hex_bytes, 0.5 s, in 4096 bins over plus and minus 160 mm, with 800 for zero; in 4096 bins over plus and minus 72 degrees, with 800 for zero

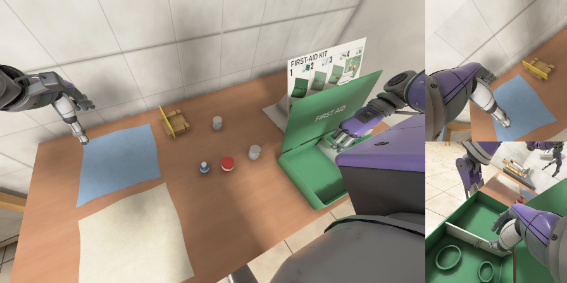R 454 459 300, 0 99 -12, -93 -5 -37, 21, tips 15 29 124, 24 65 125, 6 65 125, -10 40 68. L -308 282 259, 0 100 0, 34 1 -94, 96, tips 15 12 123, 21 -106 124, 4 -106 125, -13 -107 122. Base. Head -25 55. Camera 545, 0 82 57, 100 0 0

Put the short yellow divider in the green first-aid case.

741DB06FF7F87C4805BA5800800800800800800800800800800800800800800800800800800000800800800800800800800800800800800800800800800800800
